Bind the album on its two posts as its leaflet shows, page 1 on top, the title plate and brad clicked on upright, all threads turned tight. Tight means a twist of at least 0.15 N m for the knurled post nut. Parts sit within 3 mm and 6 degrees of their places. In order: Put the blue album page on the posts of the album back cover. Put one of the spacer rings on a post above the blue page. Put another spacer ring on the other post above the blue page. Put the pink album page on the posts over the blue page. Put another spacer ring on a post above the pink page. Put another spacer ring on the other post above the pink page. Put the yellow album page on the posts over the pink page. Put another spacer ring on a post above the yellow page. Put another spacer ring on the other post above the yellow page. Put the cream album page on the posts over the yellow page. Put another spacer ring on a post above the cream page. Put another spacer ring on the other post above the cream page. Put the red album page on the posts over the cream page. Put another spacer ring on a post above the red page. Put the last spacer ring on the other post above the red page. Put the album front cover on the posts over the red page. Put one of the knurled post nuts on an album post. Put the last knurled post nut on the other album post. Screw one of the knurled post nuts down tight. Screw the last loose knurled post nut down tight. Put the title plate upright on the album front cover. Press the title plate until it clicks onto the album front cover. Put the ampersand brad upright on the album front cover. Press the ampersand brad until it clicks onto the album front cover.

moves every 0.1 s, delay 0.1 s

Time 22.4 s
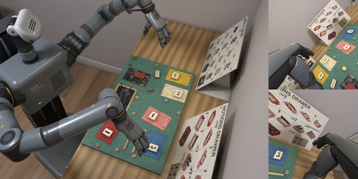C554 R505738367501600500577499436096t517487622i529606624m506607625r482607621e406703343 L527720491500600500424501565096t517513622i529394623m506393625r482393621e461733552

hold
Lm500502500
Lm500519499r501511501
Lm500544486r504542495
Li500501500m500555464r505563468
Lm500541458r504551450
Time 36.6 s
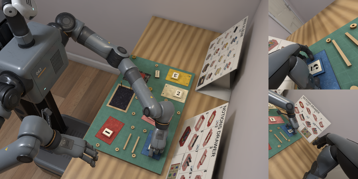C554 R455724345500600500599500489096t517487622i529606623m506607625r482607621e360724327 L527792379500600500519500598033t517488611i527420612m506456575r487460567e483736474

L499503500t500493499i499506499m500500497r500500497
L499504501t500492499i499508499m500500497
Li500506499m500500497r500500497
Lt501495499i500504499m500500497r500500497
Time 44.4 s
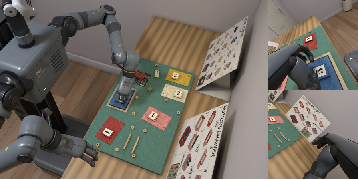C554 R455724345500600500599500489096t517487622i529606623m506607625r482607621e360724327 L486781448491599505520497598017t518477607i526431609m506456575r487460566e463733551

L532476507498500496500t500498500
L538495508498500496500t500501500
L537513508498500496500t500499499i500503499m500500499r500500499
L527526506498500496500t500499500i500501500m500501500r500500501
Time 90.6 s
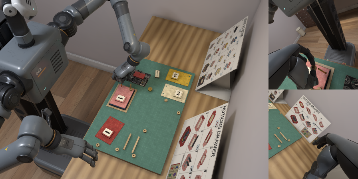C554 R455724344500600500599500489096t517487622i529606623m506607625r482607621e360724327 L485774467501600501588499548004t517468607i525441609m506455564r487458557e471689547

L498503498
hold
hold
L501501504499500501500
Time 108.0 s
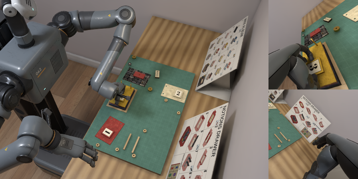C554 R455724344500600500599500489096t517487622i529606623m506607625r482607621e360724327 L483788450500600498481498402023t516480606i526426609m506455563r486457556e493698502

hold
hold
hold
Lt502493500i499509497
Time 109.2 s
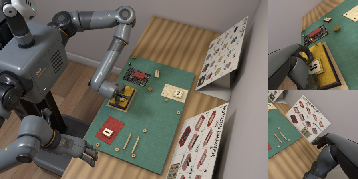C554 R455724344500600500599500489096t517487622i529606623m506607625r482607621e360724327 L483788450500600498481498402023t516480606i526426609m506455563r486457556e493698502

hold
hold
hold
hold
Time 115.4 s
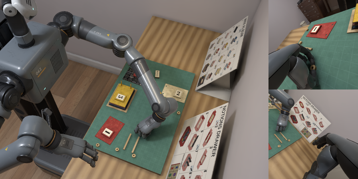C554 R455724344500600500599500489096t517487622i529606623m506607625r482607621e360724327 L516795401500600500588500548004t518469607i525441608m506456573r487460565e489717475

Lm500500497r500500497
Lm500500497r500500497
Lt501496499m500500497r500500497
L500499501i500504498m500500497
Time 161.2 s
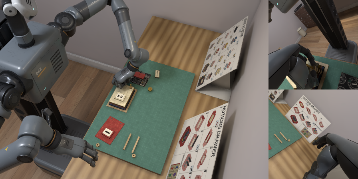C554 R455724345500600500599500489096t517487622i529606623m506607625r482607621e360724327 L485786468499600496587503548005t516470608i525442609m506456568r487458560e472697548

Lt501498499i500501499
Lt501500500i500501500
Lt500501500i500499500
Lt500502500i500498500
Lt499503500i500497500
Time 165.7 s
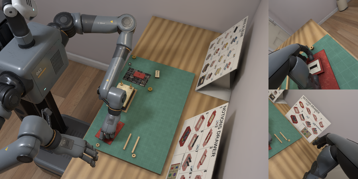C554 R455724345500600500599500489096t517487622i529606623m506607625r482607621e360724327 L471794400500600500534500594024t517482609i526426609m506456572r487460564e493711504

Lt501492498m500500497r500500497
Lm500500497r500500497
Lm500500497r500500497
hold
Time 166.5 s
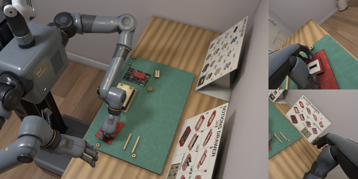C554 R455724344500600500599500489096t517487622i529606623m506607625r482607621e360724327 L471793400500600500534500594023t517481608i526426608m506456565r487459558e493710504

L512474527500496500500
L515478536500496500500
L518483542500496501500e487478541
L519486543500496501500e483479542
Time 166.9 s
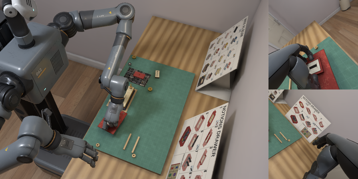C554 R455724344500600500599500489096t517487622i529606623m506607625r482607621e360724327 L475782410501600500530500595023t517481608i526426608m506455563r487458557e491702517

L519486543500496500500e480482540
L518486543501496500500
L519486544501496500500
L518487542501496500500
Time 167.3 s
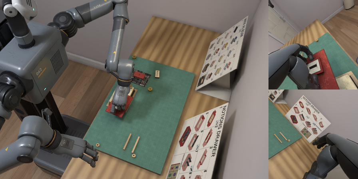C554 R455724344500600500599500489096t517487622i529606623m506607625r482607621e360724327 L484776429500600499524501597023t517481608i526426608m506455563r487458557e482694535

L516489537501497500500
L512498527501498501500
L508506517
L504506508500499500500
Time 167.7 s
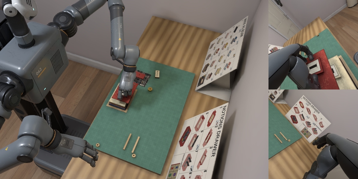C554 R455724345500600500599500489096t517487622i529606623m506607625r482607621e360724327 L490772445500600500519500598023t517481608i526426608m506455563r487458557e471690547

hold
L500500500501500500500
hold
hold
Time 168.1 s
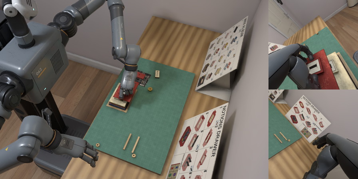C554 R455724345500600500599500489096t517487622i529606623m506607625r482607621e360724327 L491774447500600500519500598023t517481608i526426608m506455563r487458557e470691548

L495502501
L490503502
L487503502
L487503502501500500500
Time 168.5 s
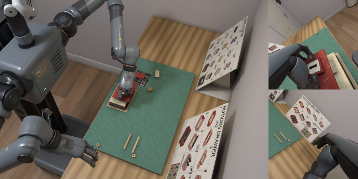C554 R455724344500600500599500489096t517487622i529606623m506607625r482607621e360724327 L489774447500600500519500598023t517481608i526426608m506455563r487458557e470691549

L490504502
L495505502
L498506501
L499506500
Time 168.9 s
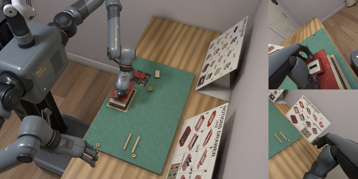C554 R455724344500600500599500489096t517487622i529606623m506607625r482607621e360724327 L485776448500600501519499598023t517481608i526426608m506455563r487458557e469691550

hold
L500501500
hold
hold
L500507500501500499500
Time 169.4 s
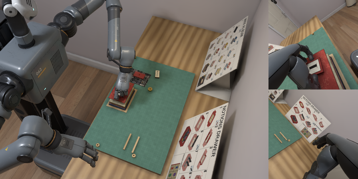C554 R455724345500600500599500489096t517487622i529606623m506607625r482607621e360724327 L485778448500600501519499598023t517481608i526426608m506455563r487458557e469692549

L500513500
L500514500
L500511501e504502495
L500506501
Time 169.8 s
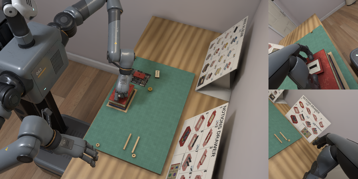C554 R455724345500600500599500489096t517487622i529606623m506607625r482607621e360724327 L485781448501600502519498598023t517481608i526426608m506455563r487458557e471694548

hold
hold
Lt501496499i500504499
Lt501500500i500501500
Lt500501500i500499500
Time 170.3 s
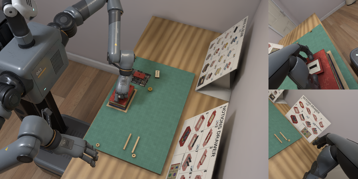C554 R455724345500600500599500489096t517487622i529606623m506607625r482607621e360724327 L485784448501600502519498598024t517481608i526426608m506455563r487458557e471694548

Lt500502500i500498500
L500500500i500498500
hold
Lt500503501i500497502
L500498500i500496502
Li500496503
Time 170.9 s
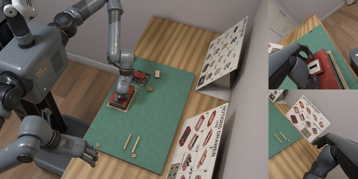C554 R455724345500600500599500489096t517487622i529606623m506607625r482607621e360724327 L485783448501600502519498598029t517485608i527423609m506455563r487458557e471694548

L500499500
L500493499t501495499i500505499m500501512r500502510
L499483498t501489499i499512498
L495480488500501500500t500489499
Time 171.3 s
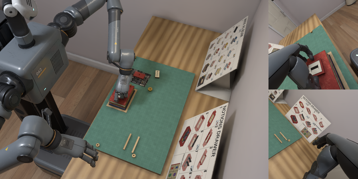C554 R455724345500600500599500489096t517487622i529606623m506607625r482607621e360724327 L485781448501600502518498598027t517483608i527424610m506457569r487460562e471693548

L489486471t500494499i500506499
L485495458t500501500i500503500
L483504452499500500500t500502500
L481509451t500499500e529516460
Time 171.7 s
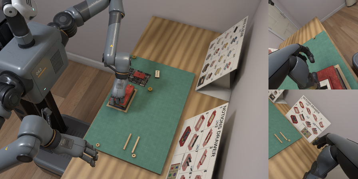C554 R455724345500600500599500489096t517487622i529606623m506607625r482607621e360724327 L480776435501600502519498598015t517476608i526433609m506456575r487460567e477693542

L480510451t500499500
L480509452499500500500t500498499i500503499m500500499r500500499
L480510451t500498500i500500499m500500501r500500499
L481510451i500499500m500500501r500500501
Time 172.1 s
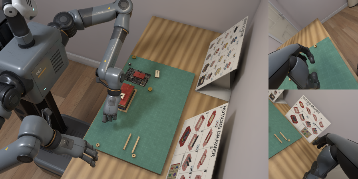C554 R455724345500600500599500489096t517487622i529606623m506607625r482607621e360724327 L472780416500600502519498598014t517475608i526434609m506456575r487460567e488702523

L481510451m500500501r500500501
L481510452498500500500e505519452
L482509455m500500499e501516454
L485511464e498517464
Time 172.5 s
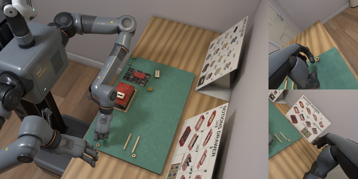C554 R455724344500600500599500489096t517487622i529606623m506607625r482607621e360724327 L463784392500600501519499598012t518473608i526433609m506456576r487460567e493711502

L490515476e496519475
L496514488
L499507496
hold
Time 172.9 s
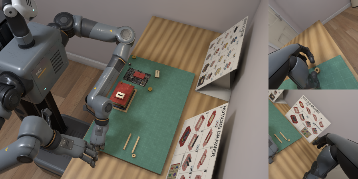C554 R455724344500600500599500489096t517487622i529606623m506607625r482607621e360724327 L459790383500600500519500598012t518473608i526433609m506456575r487460567e492718490

hold
hold
L500506501
L500512502
L500513502
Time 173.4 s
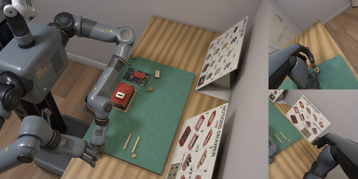C554 R455724344500600500599500489096t517487622i529606623m506607625r482607621e360724327 L459791383500600500519500598012t518473608i526433609m506456575r487460567e492719490

L500510501500501500500
L500505500
hold
L500501500
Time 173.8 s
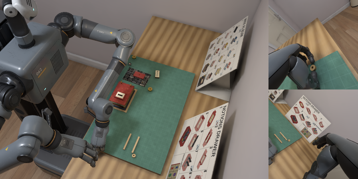C554 R455724345500600500599500489096t517487622i529606623m506607625r482607621e360724327 L459795383500600500520500598012t517474608i526433609m506456575r487460567e491722490

Lt500498500i500503500
Lt500495500i500505500
hold
Li500505500
Li500505500
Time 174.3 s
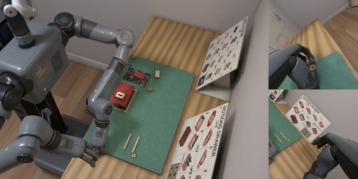C554 R455724345500600500599500489096t517487622i529606623m506607625r482607621e360724327 L459795383500600500520500598006t517470607i525438609m506456575r487460567e491722490

Li500505500
Lt500502500i500500499
Lt500499499i500502499m500500498r500500498
Lt501498498i500503498m500500497r500500497
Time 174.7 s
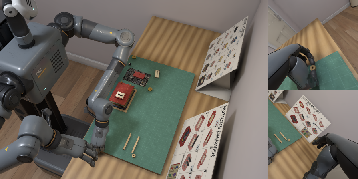C554 R455724344500600500599500489096t517487622i529606623m506607625r482607621e360724327 L459795383500600500520500598005t517470607i525440608m506456575r487460567e491722489

Lm500500497r500500497
Lt500496499i499504499m500500497r500500497
Lm500500497r500500497
Lm500500497r500500497
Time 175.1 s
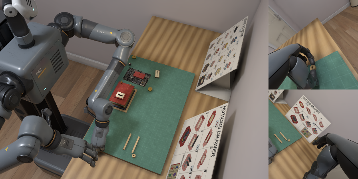C554 R455724345500600500599500489096t517487622i529606623m506607625r482607621e360724327 L459795383500600500520500598004t517469606i525441608m506456571r487460563e491722490

L501499501i500504498m500500497r500500497
L501490502t501496499i500505498m500500497r500500497
L502480504m500500497
L508476515m500500497r500499498
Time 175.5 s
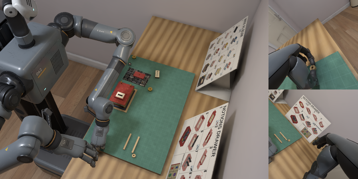C554 R455724344500600500599500489096t517487622i529606623m506607625r482607621e360724327 L460792384500600500520500598003t517469607i525441609m506456567r487460559e492721490

L515478528
L519483538
L522488543m500499499r500499499e499477542
L523492544e496477543
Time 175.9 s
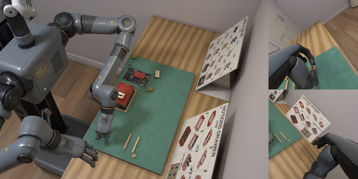C554 R455724345500600500599500489096t517487622i529606623m506607625r482607621e360724327 L466784397500600500520500598003t517469607i525442609m506456564r487459558e493712503

Re498499500 L522492544e491477543
L522492544e487476541
L523492544e484478541
L523491545e481478538
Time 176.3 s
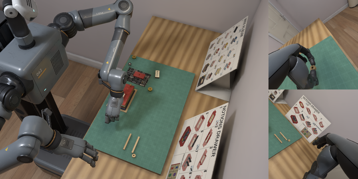C554 R455724345500600500599500489096t517487622i529606623m506607625r482607621e360724326 L476780416501600499520500598004t517469607i525442609m506455564r487458557e489702522

L523491545e479479535
L523492544e477483534
L523492544e476487530
L523492544
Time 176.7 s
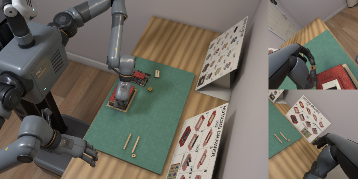C554 R455724345500600500599500489096t517487622i529606623m506607625r482607621e360724327 L486776436500600499520501598004t517469607i525442609m506455564r487458557e479694538

L523492544
L522492543501499501500
L520494539
L515502528501500500500
